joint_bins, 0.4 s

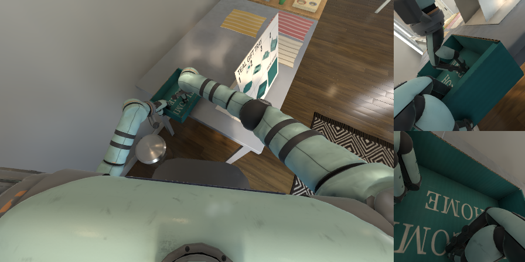R joints 65 -3 -60 45 60 -71 49, 504 116 811, -21 -12 -97, 83 50 -24, 0, tips 11 32 103, 19 33 102, 3 37 103. L joints 1 18 -8 115 47 -76 11, 419 200 823, 11 -5 -99, -90 43 -12, 12, tips 13 -28 102, 18 -53 104, 3 -54 104. Torso joints 296. Base. Head 6 63. Camera 89 6 1400, 39 4 -92, 10 -100 -1

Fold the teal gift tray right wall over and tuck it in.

128 128 128 127 128 129 127 0 128 128 128 128 128 128 128 128 128 128 128 128 127 128 128 128 0 128 125 127 128 130 128 128 131 128 128 128 128 128 128 128
